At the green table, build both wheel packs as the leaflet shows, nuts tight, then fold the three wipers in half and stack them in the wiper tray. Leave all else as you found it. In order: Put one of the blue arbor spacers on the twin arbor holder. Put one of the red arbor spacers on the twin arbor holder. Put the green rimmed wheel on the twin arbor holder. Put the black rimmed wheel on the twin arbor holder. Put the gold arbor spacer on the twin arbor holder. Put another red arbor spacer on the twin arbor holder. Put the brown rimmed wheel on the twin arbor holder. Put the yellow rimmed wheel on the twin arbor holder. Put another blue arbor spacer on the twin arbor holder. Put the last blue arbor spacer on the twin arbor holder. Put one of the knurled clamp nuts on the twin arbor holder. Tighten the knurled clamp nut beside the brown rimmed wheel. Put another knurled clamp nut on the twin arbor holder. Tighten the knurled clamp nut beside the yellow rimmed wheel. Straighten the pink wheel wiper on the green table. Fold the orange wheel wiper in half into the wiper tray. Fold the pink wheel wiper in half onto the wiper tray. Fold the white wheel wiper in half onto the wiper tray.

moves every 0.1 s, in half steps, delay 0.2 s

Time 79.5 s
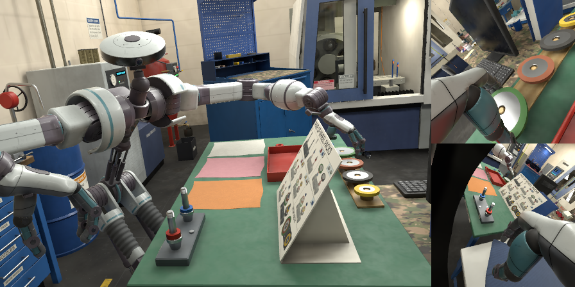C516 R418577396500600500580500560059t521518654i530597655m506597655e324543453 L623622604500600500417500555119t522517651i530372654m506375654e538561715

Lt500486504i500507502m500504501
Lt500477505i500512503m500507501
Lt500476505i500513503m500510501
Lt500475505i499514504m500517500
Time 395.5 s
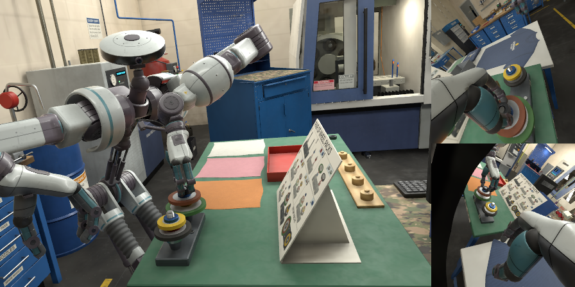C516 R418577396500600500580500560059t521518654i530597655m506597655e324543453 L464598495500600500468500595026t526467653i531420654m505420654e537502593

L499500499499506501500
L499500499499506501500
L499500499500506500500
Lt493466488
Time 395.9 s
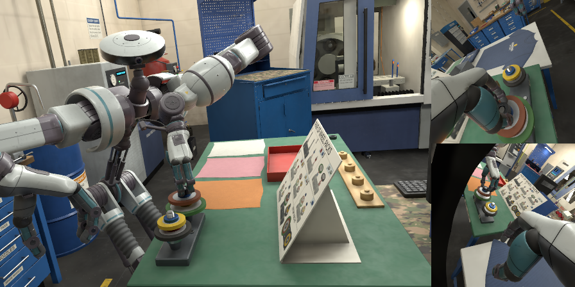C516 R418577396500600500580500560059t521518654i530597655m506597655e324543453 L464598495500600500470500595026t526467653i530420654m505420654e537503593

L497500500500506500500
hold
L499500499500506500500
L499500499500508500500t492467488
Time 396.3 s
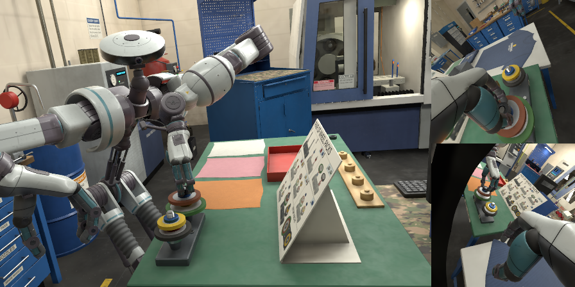C516 R418577395500600500580500560059t521518654i530597655m506597655e324543453 L464598495500600500471500596026t526467653i530420655m505420654e537503594

hold
L499500499500506500500
L497500500500506500500t490467488
L497500500500508500500
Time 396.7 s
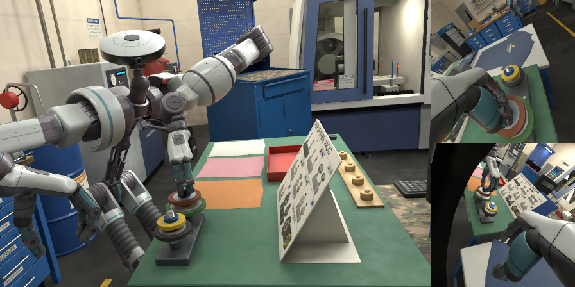C516 R418577396500600500580500560059t521518654i530597655m506597655e324543453 L464598495500600500473500596026t526467653i530420655m505421654e538503594

hold
L499500499500508500500
hold
L497500500500508500500t489467488
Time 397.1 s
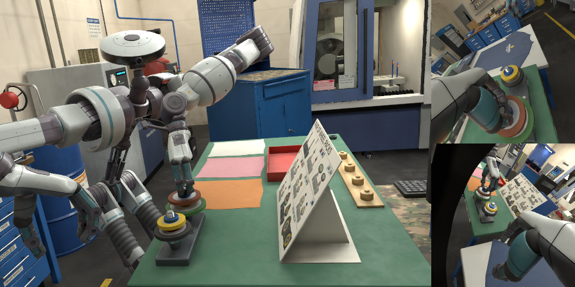C516 R418577396499600500580501560059t521518654i530597655m506597655e324543453 L464598495500600500475500597026t526467653i530420655m505421654e538503594

hold
L497500500500508500500
Lt488467487
L497500500500508500500
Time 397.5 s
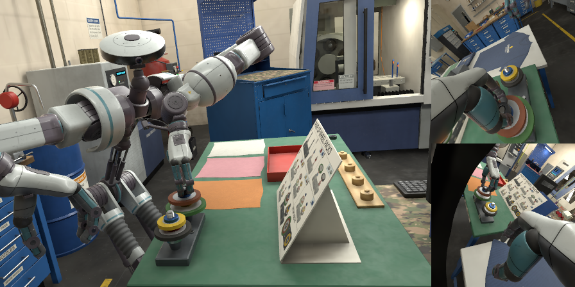C516 R418577395499600500580501560059t521518654i530597655m506597655e324543453 L464598495500600500477500597026t526467653i530420655m505421654e539504595

Le500494506
L500500500500498500500
L499500499500498500500t487467487
L499500499
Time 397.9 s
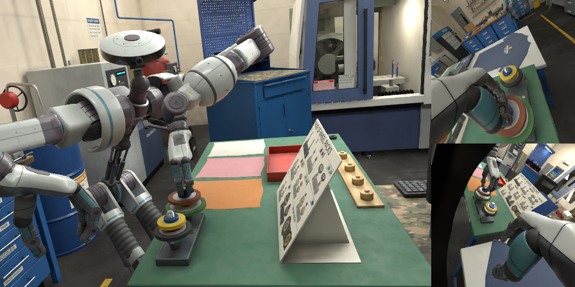C516 R418577396499600500580501560059t521518654i530597655m506597655e324543453 L464598495500600500478500597026t525467653i530419655m505421654e539503595

hold
hold
L499500499500508500500
L500500500500510500500
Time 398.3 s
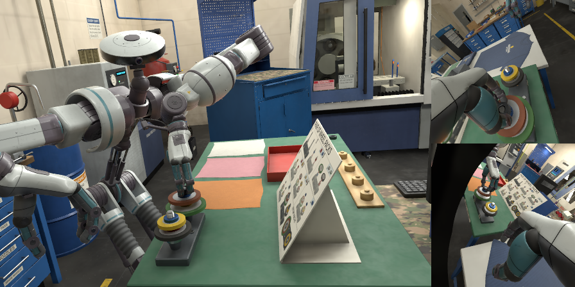C516 R418577396500600500580500560059t521518654i530597655m506597655e324543453 L464598495500600500475500597026t523467653i530419655m505420654e538503595

L500500500500512500500
L500500500500512500500
L499500499500512500500t488467487i499524491m502509496
L499500499500512500500
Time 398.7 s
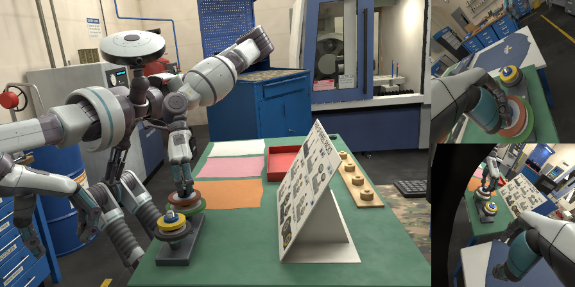C516 R418577396500600500580500560059t521518654i530597655m506597655e324543453 L464598495500600500479500598027t523467653i530419655m505420654e539503595

L499500499500514500500
L500500500500514500500
Lt490467488i499521493
L507500498500506500500
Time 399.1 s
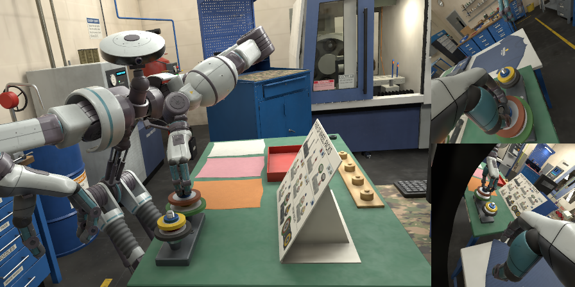C516 R418577395500600500580500560059t521518654i530597655m506597655e324543453 L463599495500600500485500599026t520467653i530422654m506418654e539504596

hold
L507500501500506500500
hold
L508500500501506499500
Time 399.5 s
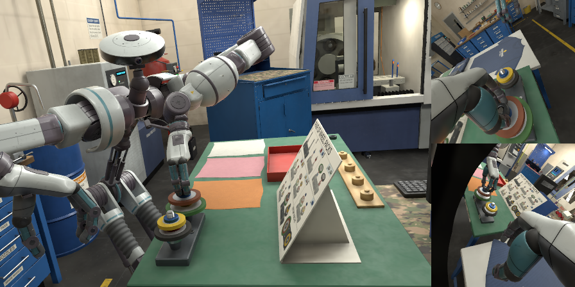C516 R418577396500600500580500560059t521518654i530597655m506597655e324543453 L463598495500600500487500599026t520467653i530422654m506418654e540504597

L508500500501508499500
L508500500500510500500
L508500500500510500500
L508500500500510500500
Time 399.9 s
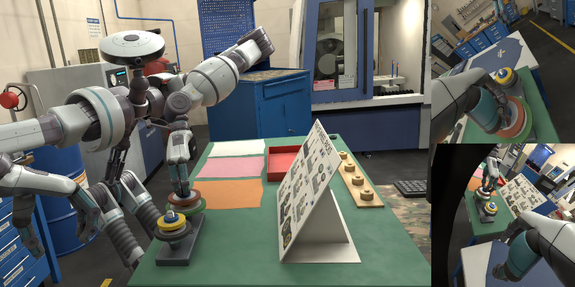C516 R418577395500600500580500560059t521518654i530597655m506597655e324543453 L463598495500600500490500599026t521467653i530422654m506418654e540504597

L508500500501510499500
L508500500501510499500
L508500500500510500500
L508500500500510500500
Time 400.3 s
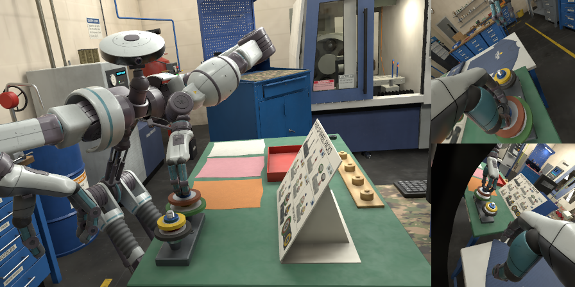C516 R418577395500600500580500560059t521518654i530597655m506597655e324543453 L463598496500600500494500600026t521466653i530422654m506418654e541505598

L508500500500512500500
L508500500500512500500
L508500500500510500500
L508500500501510499500
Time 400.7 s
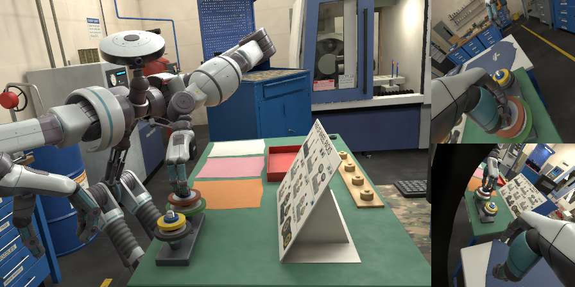C516 R418577395500600500580500560059t521518654i530597655m506597655e324543453 L463598496500600500499500600026t522466653i530422654m506418654e541505599

L508500500501512499500
L508500500500512500500
hold
hold
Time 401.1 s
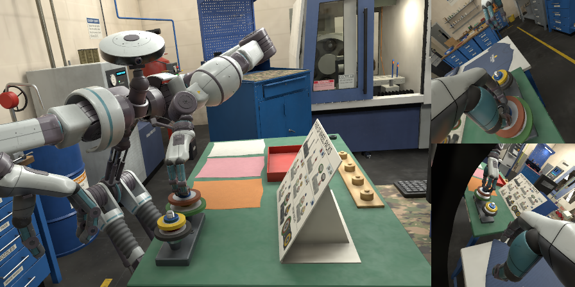C516 R418577395500600500580500560059t521518654i530597655m506597655e324543453 L463598496500600500504500600026t523466653i530422654m506418654e542506600

L503500500500500500500m502513495
hold
hold
hold
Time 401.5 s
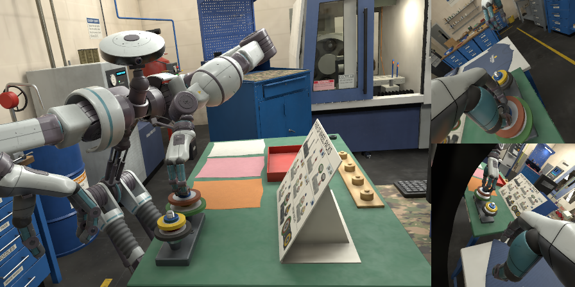C516 R418577395500600500580500560059t521518654i530597655m506597655e324543453 L463598496500600500503500600025t523466653i530422654m506418654e542506600

L500500500500500500500
hold
hold
hold
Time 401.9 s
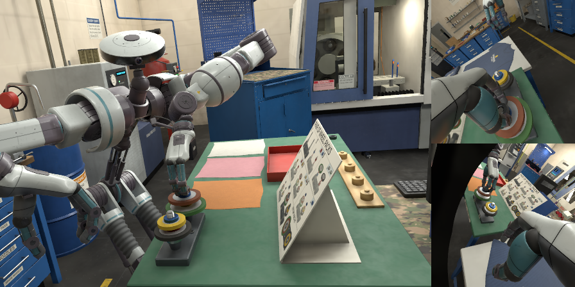C516 R418577395500600500580500560059t521518654i530597655m506597655e324543453 L463598496499600500501500600026t523466653i530422654m506418654e542506600

L500500500500500500500
hold
hold
hold
hold
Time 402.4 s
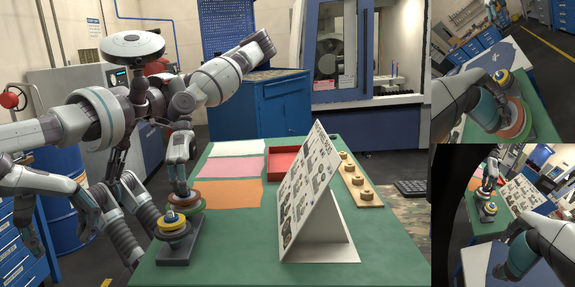C516 R418577395500600500580500560059t521518654i530597655m506597655e324543453 L463598496499600500499500600025t522466653i530423654m506418654e542506599

Lt494482495i500511497m501507498
Lt499498500i500501500m500501500
Lt500501500i500499500m500499500
hold
Lt499500499i500499499m500499499
Lt499500500i500499500
Lt498504500i500496500m500496500
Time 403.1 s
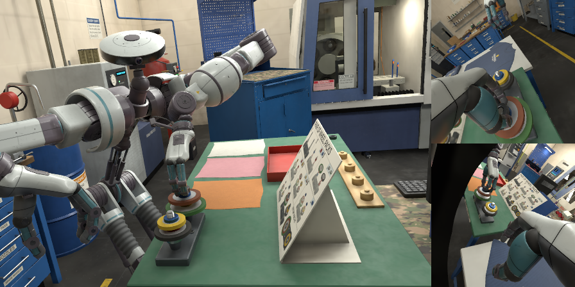C516 R418577395500600500580500560059t521518654i530597655m506597655e324543453 L463598496499600500500500600030t523468654i530421655m506416655e542506599

Lt498508500i500490500m500492500
Lt498511499i500488500m500489500
Lt499510500i500487500m500489500
Lt500506500m500494500
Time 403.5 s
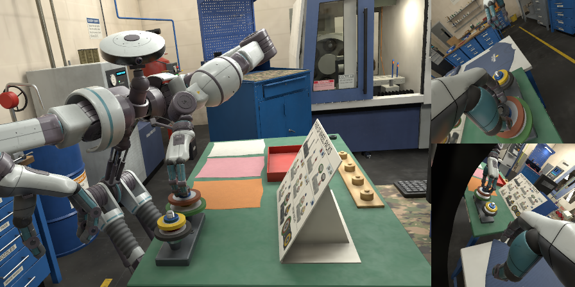C516 R418577395500600500580500560059t521518654i530597655m506597655e324543453 L463598496499600500501500600042t522474653i530413654m506409654e542506599

Lm500499500
Lt501500500
hold
hold
hold
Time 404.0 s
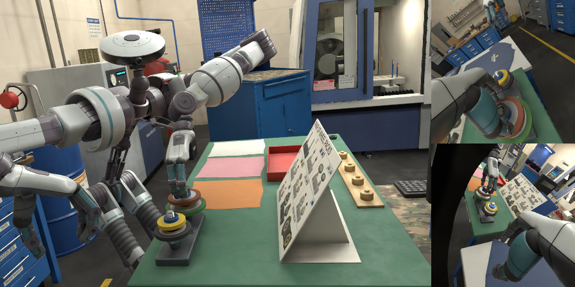C516 R418577395500600500580500560059t521518654i530597655m506597655e324543453 L463598496499600500501500600058t522481653i530403654m506402654e542506599

L506490500
L508478500
L507462501
L506454502e494468522
L512452511500496500500
L524460521500492500500
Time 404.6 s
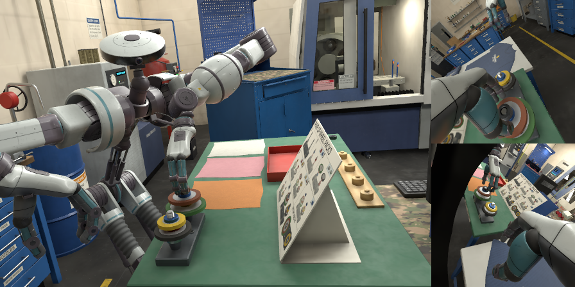C516 R418577395500600500580500560059t521518654i530597655m506597655e324543453 L464594496499600500501500600058t522481653i530403654m506402654e542504602

L537474533500490500500
L549488544500486500500e516490560
L555496549501484499500e516492563
L555498549501484499500e517496566
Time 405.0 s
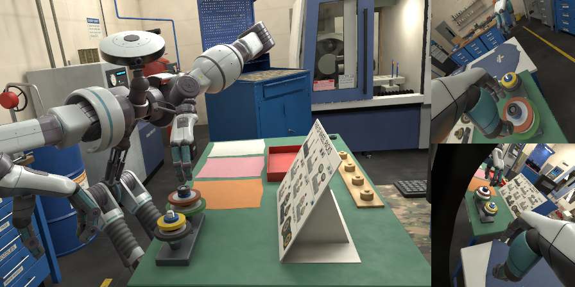C516 R418577395500600500580500560059t521518654i530597655m506597655e324544453 L468586500499600499497501600058t522481653i530403654m506402654e543499610

L554500548501484501500e515498567
L555498549501484501500
L557498548501484499500
L555500549501484499500
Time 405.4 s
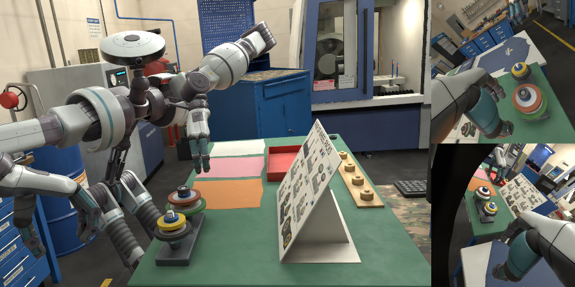C516 R418578396500600500580500560059t521518654i530597655m506597655e324544453 L480586510499600499485501599058t522481653i530403654m506402654e546499624

L555498549501484499500e507500568
L554498548501484499500e507504568
L549498544501484499500e513524560
L543500539501486499500e519542551
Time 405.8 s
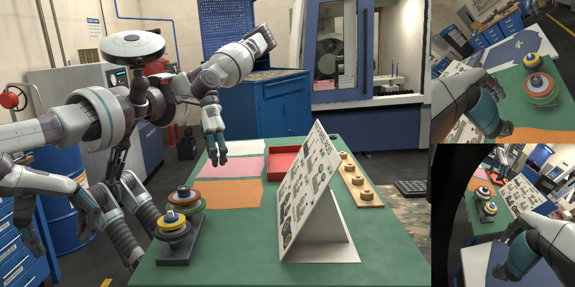C516 R418577395500600500580500560059t521518654i530597655m506597655e324544453 L491585520499600499474500596058t522481653i530403654m506402654e549500639

L533500529501490499500
L524500518500494500500
L510500509
L503500503
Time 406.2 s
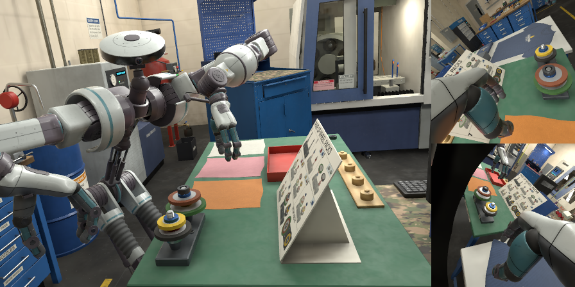C516 R418577396500600500580500560059t521518654i530597655m506597655e324544453 L500585529500600500464500593058t522481653i530403654m506402654e551506650

hold
hold
hold
Lt500504501i499495502m500506498
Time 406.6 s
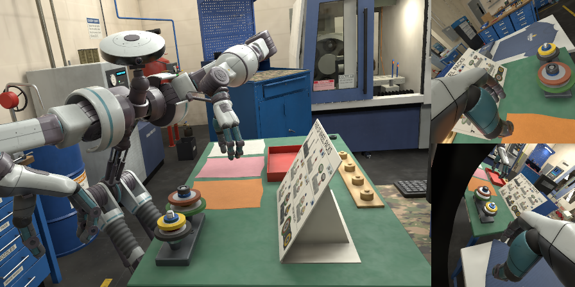C516 R418577395500600500580500560059t521518654i530597655m506597655e324543453 L502585530500600499463501593058t522481653i530403654m506402654e552507652

Lt499513502i496485502m500521486
Lt500524500i494479500m501537465
Lt500525498i493476497m502533450
Lt500519497i495483496m502517460
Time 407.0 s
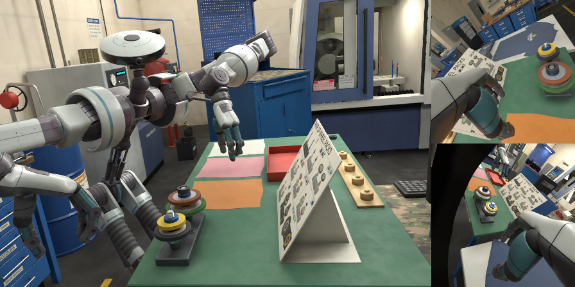C516 R418577396500600500580500560059t521518654i530597655m506597655e324543453 L502585530500600500463500593065t521491655i528391656m506419644e552507652

Lm501505477
Lm501502491
Li500496499m500501496
L501500501t501499501i500496499
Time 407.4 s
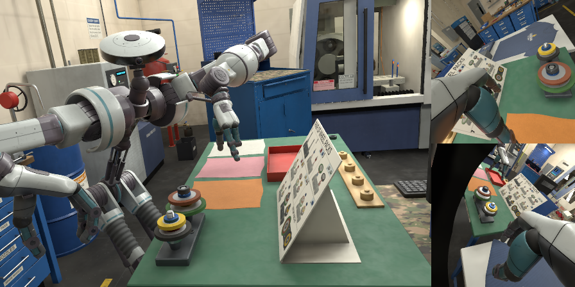C516 R418577395500600500580500560059t521518654i530597655m506597655e324543453 L502585530500600500463500593083t521514652i522375654m508445595e552507652

L508502509501498501500
L515502522501496501500t500498501i499500500
L529504537500494500500t500498501i500501501
L538504550500492500500t499497501e497512567
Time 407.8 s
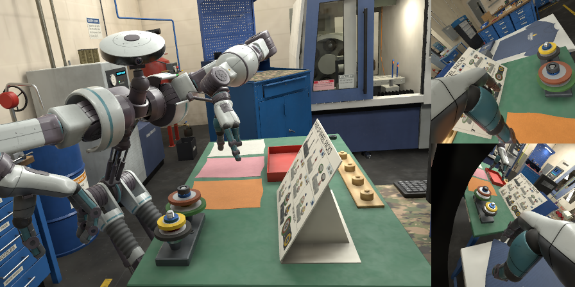C516 R418578395500600500580500560059t521518654i530597655m506597655e324543453 L503585531500600500463500593084t522513652i522372653m508445593e552507653

L547504561500490500500t500499500i500503501e493516580
L551504566500488500500t500498500i500504501e491522588
L554506569501488499500t500497500e490530593
L555506570501488499500t500494502i500508502m500500499e489544594
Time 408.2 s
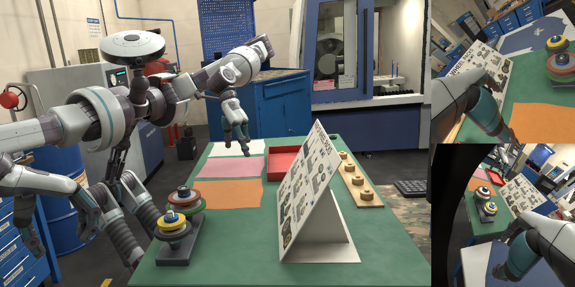C516 R418577395500600500580500560059t521518654i530597655m506597655e324543453 L511586542500600500457500590080t522510653i521374654m508445593e551510666

L555506570501488499500t500497500i500501500m501500500
L555506570501488501500t500495500i500503500m500501500
L555506570501488501500t500498499m500500501
L555506570501486499500t500496500i500503500
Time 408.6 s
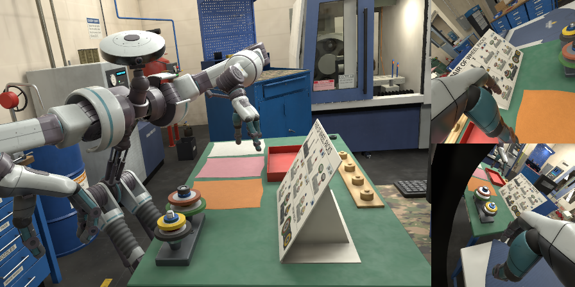C516 R418577395500600500580500560059t521518654i530597655m506597655e324543453 L522587557500600500449500586071t522505654i522380655m509446593e548519686

L554506569501488499500t500499500i499500500
L556506569501488499500t500491501i500508501m500500497
L556506569501488499500t500499500i500499500m500500499
L556506569501488501500t499497499i500501499
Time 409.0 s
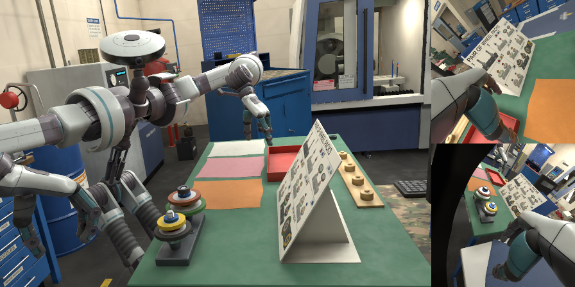C516 R418577395500600500580500560059t521518654i530597655m506597655e324543453 L533588571500600500442500581067t522501653i521383655m509446593e542528705

L556506569501488501500t499498499i500500499m500500501
L556508569501488499500t500496500
L556508569501488499500t500497500i500504500
L558506567501490499500t500497500i500504500
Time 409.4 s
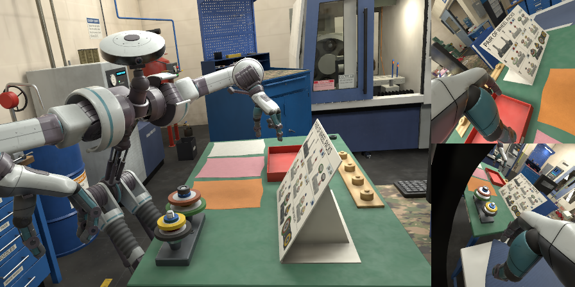C516 R418577396500600500580500560059t521518654i530597655m506597655e324543453 L545590586499600500435499576060t521496653i521386655m509446592e533538721

L558506567500492500500i500504500
L556508566500492500500t500493500i500506500m500500499
L559508566501492499500t501483500i501515500m500500496
L559508566501492499500t500498500i500501500m500500501
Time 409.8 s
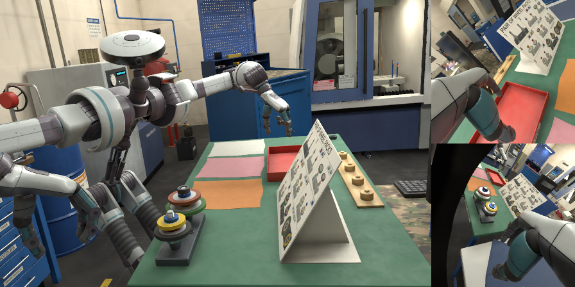C516 R418577395500600500580500560059t521518654i530597655m506597655e324543453 L557591600499600500430500571054t521493653i521391655m509446593e523546732

L559510566500492500500i500497500m500500502
L559510566500492500500t499504500i499498500
L559508566501490499500t500502500i500500499e467522522
L559508566501490499500t500499500e470524519
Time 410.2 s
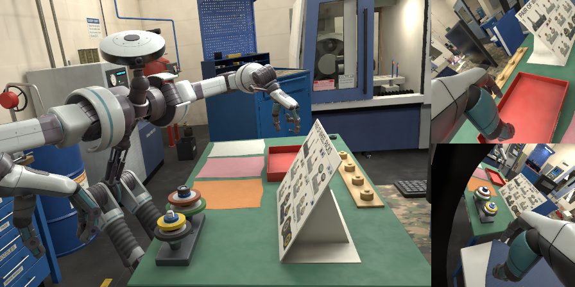C516 R418577395500600500580500560059t521518654i530597655m506597655e324543453 L569593614499600500426500567047t521488653i522395655m509446593e514552740

L559508566501492499500i500501500e474522517
L559508566501492499500t500498500i500502500e477516514
L559510566500492500500t500496500i500505500m500500499e478512515
L559508566500492500500t500499500i500502500m500500501e482510511
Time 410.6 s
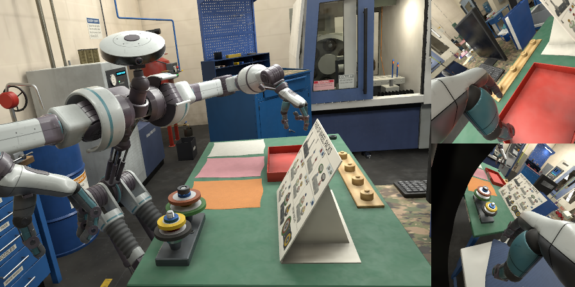C516 R418577395500600500580500560059t521518654i530597655m506597655e324543453 L581594628500600500422500563046t521487653i521396654m509445593e508556744

L559508566501492499500t500498500i500503500m500501500e485510508
L560506564501492499500i500501500m500500501e489506506
L559508566501490499500t500498500i500503500m500500499e490506505
L558510567501490499500t500494500i500507500m500500497e495504503
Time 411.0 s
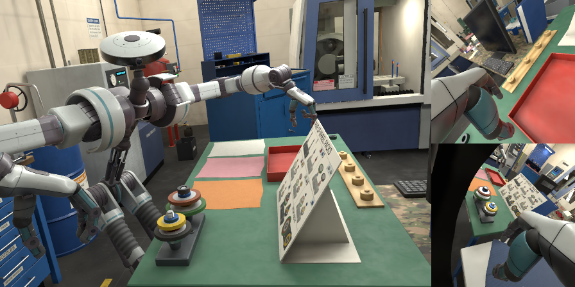C516 R418577395500600500580500560059t521518654i530597655m506597655e324544453 L594596642500600500419500558041t521485653i522400654m509446593e504559747

L559506566501492499500t501500500i500500501m500499500e496504502
L559510566500492500500t500496500i500504500m500500499e500502500
L560506564499492499500t499500500i500499500m500500502
L559512566501492499500t500499500
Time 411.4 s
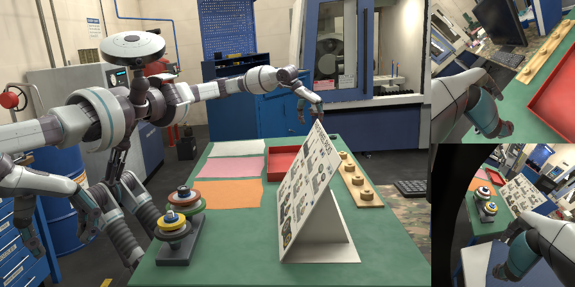C516 R418577395500600500580500560059t521518654i530597655m506597655e324544453 L606598656499600500415499553037t522482653i521403655m509445592e502560748

L559510563501492499500i500499500m500500501
L557516562501490499500t500499500i500501500
L560520559501490499500t500497500i500503500
L560524556501492499500t500499500i500501500
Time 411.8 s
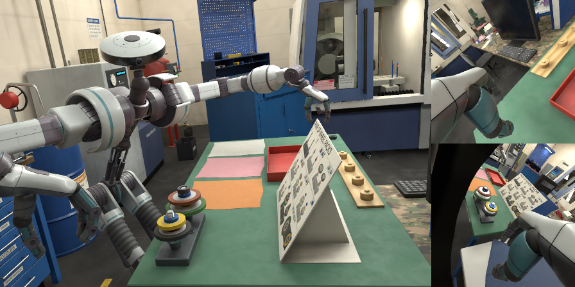C516 R418577396500600500580500560059t521518654i530597655m506597655e324544453 L618600670499600500412499548035t522481653i522404655m509446593e503559747

L561528554501494499500t500498500i500502500
L560530553501494499500t500501500i500501500
L555534544501494499500t500499500i500501500
L547534534501494499500i500499500
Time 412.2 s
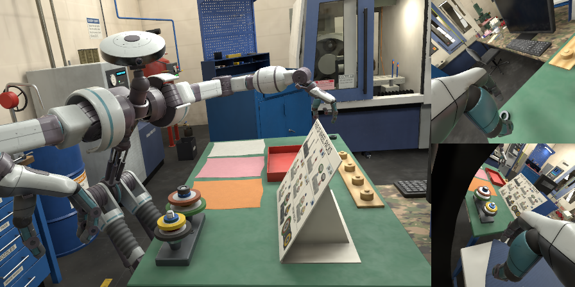C516 R418577395500600500580500560059t521518654i530597655m506597655e324544453 L631605681499600500410499543033t521479653i522406655m509446593e506557745

L535528523
L525520517
L513510509501498499500
hold
